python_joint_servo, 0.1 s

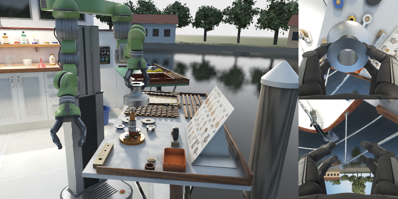R joints 33 -6 39 79 156 88 61, 554 -494 150, 54 -31 -79, 50 87 0, 54, tips 18 -35 146, 18 35 147, -18 35 147, -18 -35 147. L joints -34 7 85 25 109 160 24, 478 -70 282, 0 1 -100, 50 87 0, 46, tips 19 32 145, 18 -29 145, -18 -29 145, -18 27 145. Torso joints 847. Base. Camera 1275 -889 549, -63 73 -28, 75 66 2
right.servo_j([0.575, -0.103, 0.685, 1.383, 2.724, 1.544, 1.064])
right.gripper.move(0.054)
right.move_thumb(0.018, -0.035, 0.146)
right.move_index(0.018, 0.035, 0.147)
right.move_middle(-0.018, 0.035, 0.147)
right.move_ring(-0.018, -0.035, 0.147)
left.servo_j([-0.594, 0.130, 1.480, 0.429, 1.909, 2.788, 0.416])
left.gripper.move(0.046)
left.move_thumb(0.019, 0.032, 0.145)
left.move_index(0.018, -0.029, 0.145)
left.move_middle(-0.018, -0.029, 0.145)
left.move_ring(-0.018, 0.027, 0.145)
torso.move(0.847)
base.move(0.000, 0.000, 0.000)

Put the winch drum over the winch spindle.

right.servo_j([0.574, -0.107, 0.688, 1.388, 2.722, 1.547, 1.064])
left.servo_j([-0.637, 0.163, 1.448, 0.400, 2.005, 2.681, 0.564])
left.gripper.move(0.031)
left.move_thumb(0.018, 0.011, 0.139)
left.move_index(0.018, 0.005, 0.132)
left.move_middle(-0.018, 0.006, 0.131)
left.move_ring(-0.018, -0.004, 0.133)
